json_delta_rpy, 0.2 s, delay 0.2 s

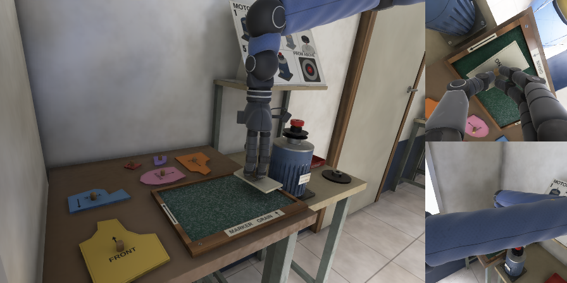R 639 -237 75, -6 2 -100, -63 77 5, 1, tips 0 -13 177, 15 14 179, -15 8 176. Camera 383 280 337, 57 -75 -32, -78 -62 6

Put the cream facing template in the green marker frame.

{"arm": {"position": {"x": -6.0, "y": -4.7, "z": -11.0}, "rotation": {"roll": -0.2, "pitch": 0.3, "yaw": -1.1}, "grip": 0.00}}
